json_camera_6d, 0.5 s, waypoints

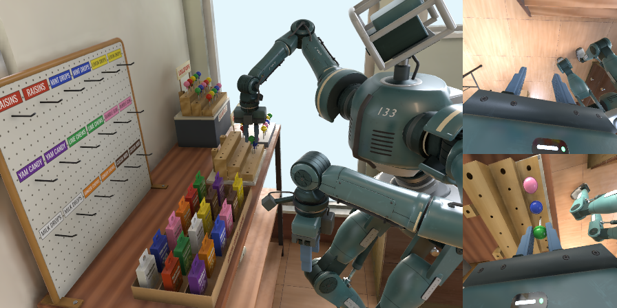R 75 -56 1387, 8 87 48, 97 4 -24, 24. L 169 218 803, 9 89 44, 42 -43 80, 53. Base. Camera 686, -9 -89 -44
{"right": {"position": [0.075, -0.056, 1.387], "rotation": [0.228, -0.489, 0.842, 0.970, 0.043, -0.239], "gripper": 0.024}, "left": {"position": [0.169, 0.218, 0.803], "rotation": [-0.902, -0.114, 0.417, 0.423, -0.433, 0.796], "gripper": 0.053}, "base": [0.000, 0.000, 0.000]}

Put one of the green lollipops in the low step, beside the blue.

{"right": {"position": [0.075, -0.046, 1.392], "rotation": [0.229, -0.490, 0.841, 0.970, 0.043, -0.239], "gripper": 0.021}, "left": {"position": [0.169, 0.218, 0.803], "rotation": [-0.902, -0.120, 0.414, 0.423, -0.431, 0.797], "gripper": 0.053}, "base": [0.000, 0.000, 0.000]}
